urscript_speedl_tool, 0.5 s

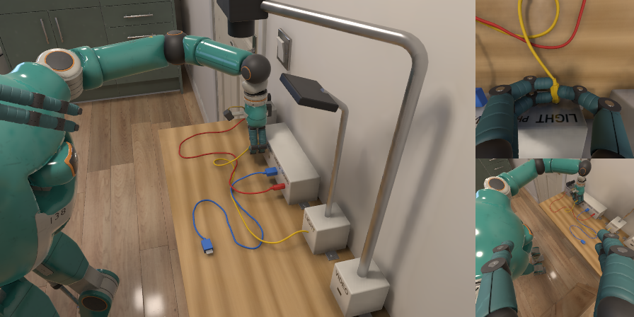R -300 285 494, 26 64 72, 94 -1 -33, 126, tips 0 -75 146, 12 74 147, -12 74 147. L 41 653 908, 0 100 -1, -16 1 99, 4, tips 0 12 128, 12 -10 131, -12 -10 130. Base. Camera 680, -1 60 80, 100 1 0

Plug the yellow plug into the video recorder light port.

speedl(in_tool([0.000, 0.000, 0.000, 0.00, 0.00, 0.00]), a=5) # right
rq_move(0) # right
set_thumb([0.000, 0.000, 0.000]) # right
set_index([0.000, 0.000, 0.000]) # right
set_middle([0.000, 0.000, 0.000]) # right
speedl(in_tool([-0.022, 0.002, 0.000, 0.00, 0.00, 0.00]), a=5) # left
rq_move(255) # left
set_thumb([0.000, 0.000, 0.000]) # left
set_index([0.000, 0.000, 0.000]) # left
set_middle([0.000, 0.000, 0.000]) # left
set_base([-0.001, 0.000, 0.000])
